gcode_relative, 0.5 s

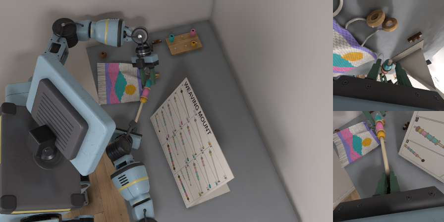R 417 168 48, 31 63 -71, 90 -44 0, 10. L 517 372 73, 5 -71 -70, 76 -43 49, 40. Base. Camera 407 -418 1440, 11 42 -90, 98 -18 3

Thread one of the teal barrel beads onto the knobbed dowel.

T1 G91 G1 X-0.9 Y0.6 Z0.0 A0.0 B0.0 C0.0 S0.0
T2 G91 G1 X8.8 Y22.4 Z22.1 A10.2 B-3.4 C1.2 S39.9
